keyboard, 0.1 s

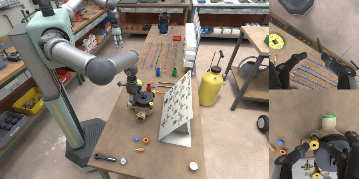R -42 698 704, 0 100 0, 24 0 97, 21, tips 0 -20 145, 23 77 145, 0 19 146, -23 78 145. L -180 571 1302, 0 100 1, -28 -1 96, 32, tips 0 26 145, 23 -103 129, 0 -24 147, -23 -100 131. Base. Camera 857, -3 65 76, 100 5 0

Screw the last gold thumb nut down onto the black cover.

-
